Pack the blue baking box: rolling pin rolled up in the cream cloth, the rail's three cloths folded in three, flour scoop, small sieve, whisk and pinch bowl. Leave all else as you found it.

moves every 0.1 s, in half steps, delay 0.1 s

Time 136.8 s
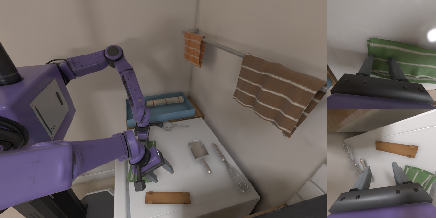C534 R496628331549587512416550480060e445528264 L470659393500600501495501400045e434552449

hold
hold
hold
L500504500500500500495
hold
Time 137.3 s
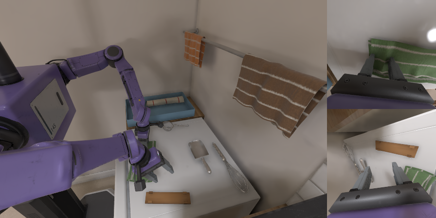C534 R496628331549587512416550480060e445528264 L470659393500600500495500400036e434552449

L500504500498500501497
hold
L500504500497500500497
hold
hold
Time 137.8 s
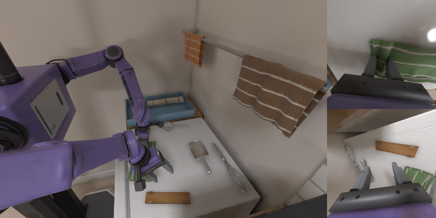C534 R496628331549587512416550480060e445528264 L470659393500600500495500400031e434552449

hold
hold
L500504500500500500495
hold
L500504500500500500497
hold
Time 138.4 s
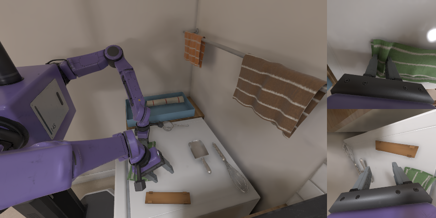C534 R496628331549587512416550480060e445528264 L470659393500600500495500400026e434552449

L500504500498500501497
hold
hold
hold
L500504500500500500495
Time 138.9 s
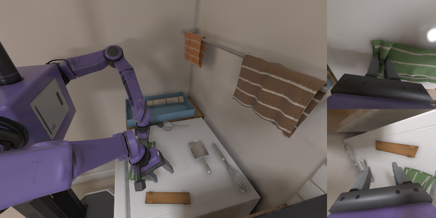C534 R496628331549587512416550480060e445528264 L470659393500600500495500400020e434552449

hold
L500504500500500500495
hold
L499504498500500500496
hold
L500504500498500501496
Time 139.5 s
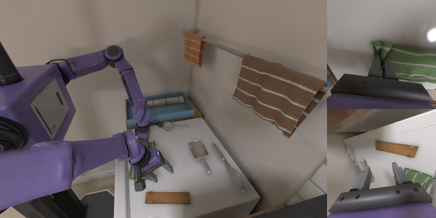C534 R496628331549587512416550480060e445528264 L470659393500600500495500400013e434552449

hold
hold
hold
hold
L499488491
L496470483
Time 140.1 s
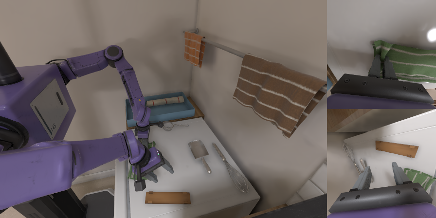C534 R496628331549587512416550480060e445528264 L470659393500600500495500400013e434552449

L497452478
L498442477
L501434477
L503430476500498500500
L507424478500492497500e488456494
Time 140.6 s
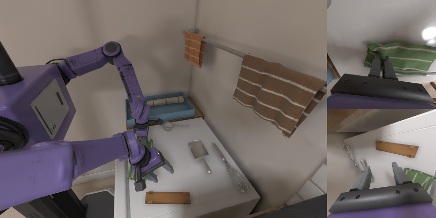C534 R496628331549587512416550480060e445528264 L470650390500600499495499400013e433547448

L508418477501486494500e485452493
L512410479501482492500e483448493
L515404480502480489500
L517402486502478489500
L517406490502476489500
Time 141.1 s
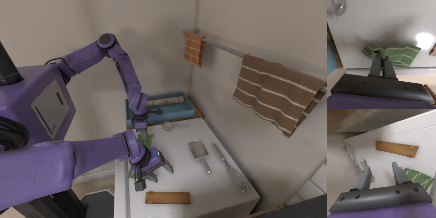C534 R496628331549587512416550480060e445528264 L472634385504600500504500400013e430537447

L522412499500472490500
L524418510497468490500
L529424524497464490500
L533428536497462490500e467464516
L539432548496462488500e468470520
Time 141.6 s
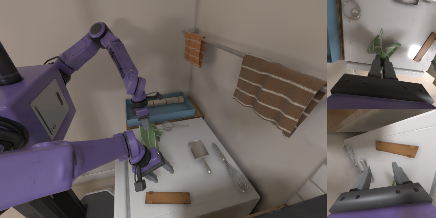C534 R496629331549587512416550480060e445528264 L476616386511599501524499403013e425526446

L543434558496462488500e468474525
L546440568496462488500e470478526
L546446573497462490500e471482525
L535462556499472491500
L519478533
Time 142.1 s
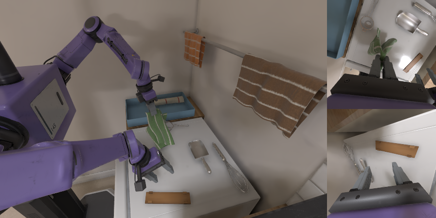C534 R496629331549587512416550480060e445528264 L484603397519598503548494412013e418520451

hold
hold
L500500500
hold
hold
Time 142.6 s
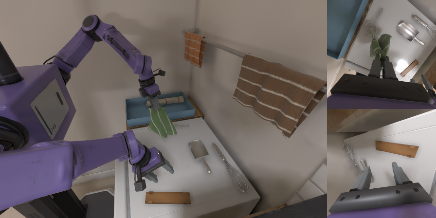C534 R496629331549587512416550480060e445528264 L487601401521598504554492416013e417520452

hold
hold
hold
hold
hold
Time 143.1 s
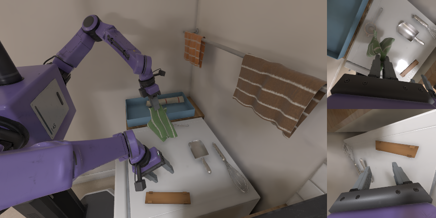C534 R496629331549587512416550480060e445528264 L487601401521598504554492416013e417520452

hold
hold
hold
hold
hold
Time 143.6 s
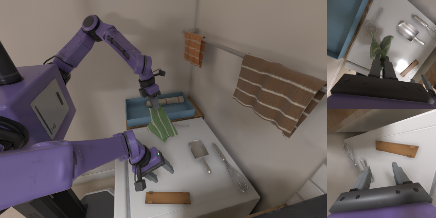C534 R496629331549587512416550480060e445528264 L487601401521598504554492416013e417520452

hold
hold
hold
hold
hold
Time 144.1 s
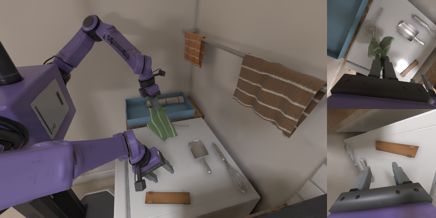C534 R496629331549587512416550480060e445528264 L487601401521598504554492416013e417520452

hold
hold
hold
hold
hold
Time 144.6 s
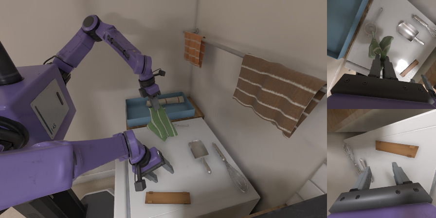C534 R496629331549587512416550480060e445528264 L487601401521598504554492416013e417520452

hold
hold
hold
hold
hold
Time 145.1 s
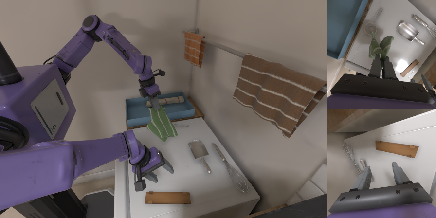C534 R496629331549587512416550480060e445528264 L487601401521598504554492416013e417520452

hold
hold
hold
R500498514510496507503 L500490500
R500496527522494517505 L500480500
R499492540532492524500e492520474 L500472500
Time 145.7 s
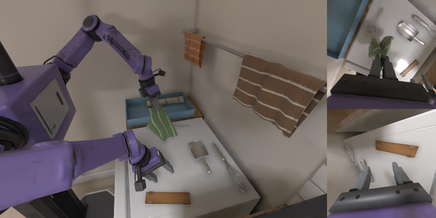C534 R496629332548587513415549481063e445528264 L487601401521598504554492416013e417519452

R500490544536490526500e494526470 L500468500
R499488547536488526500e498532472 L500468500
R502486548536488526504 L500468500
R500486549537490528500 L500468500
R500486549537490528500 L500468500
